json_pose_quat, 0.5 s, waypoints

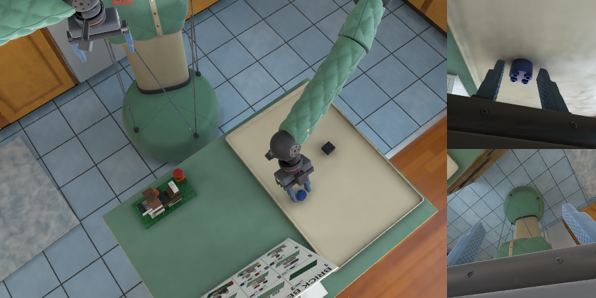R 490 -81 450, 0 0 -100, 0 -100 0, 110. L 838 374 24, 46 19 -87, -38 92 0, 47. Camera 1204 79 1335, -40 7 -91, 22 97 -3
{"right": {"position": [0.490, -0.081, 0.450], "rotation": [0.001, 1.000, 0.000, 0.002], "gripper": 0.110}, "left": {"position": [0.838, 0.374, 0.024], "rotation": [0.253, -0.189, 0.948, 0.052], "gripper": 0.047}}

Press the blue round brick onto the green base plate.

{"left": {"position": [0.837, 0.373, 0.031], "rotation": [0.252, -0.189, 0.948, 0.052], "gripper": 0.000}}
